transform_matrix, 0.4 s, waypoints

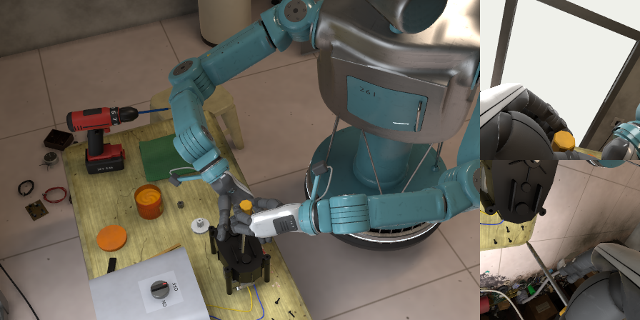R 695 -155 272, 78 53 -33, -61 55 -57, 96, tips 15 -12 123, 21 105 124, 4 106 126. L 686 -156 361, -41 -77 -48, -88 47 0, 15, tips 15 -30 124, 21 -58 125, 4 -63 125. Camera 1331 165 1314, -59 -30 -75, -42 90 -3
right matrix: 0.121 -0.613 0.781 0.695 -0.644 0.550 0.532 -0.155 -0.756 -0.567 -0.328 0.272; gripper: 0.096; thumb: 0.015 -0.012 0.123; index: 0.021 0.105 0.124; middle: 0.004 0.106 0.126
left matrix: -0.224 -0.883 -0.412 0.686 -0.427 0.469 -0.773 -0.156 0.876 0.002 -0.482 0.361; gripper: 0.015; thumb: 0.015 -0.030 0.124; index: 0.021 -0.058 0.125; middle: 0.004 -0.063 0.125

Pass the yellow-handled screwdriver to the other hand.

right matrix: -0.004 -0.657 0.754 0.668 -0.684 0.552 0.477 -0.176 -0.729 -0.513 -0.452 0.262; index: 0.022 0.106 0.124; middle: 0.004 0.106 0.125
left matrix: -0.225 -0.884 -0.410 0.727 -0.427 0.468 -0.774 -0.107 0.876 0.001 -0.483 0.383; gripper: 0.001; thumb: 0.018 -0.056 0.115; index: 0.020 -0.042 0.118; middle: 0.004 -0.053 0.121
